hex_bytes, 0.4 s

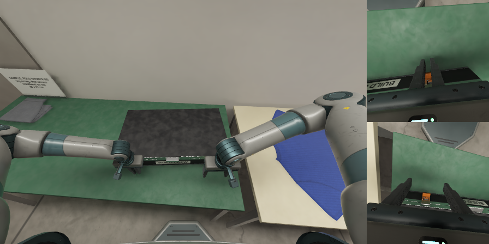R 149 657 247, 0 100 9, -100 0 -2, 90. L -257 762 300, 0 100 6, -100 0 -2, 14. Base. Head 0 49. Camera 808, 0 75 66, 100 0 0

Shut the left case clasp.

8068007FC8008008004BF99782660B8157B87FEA1F800800800800800
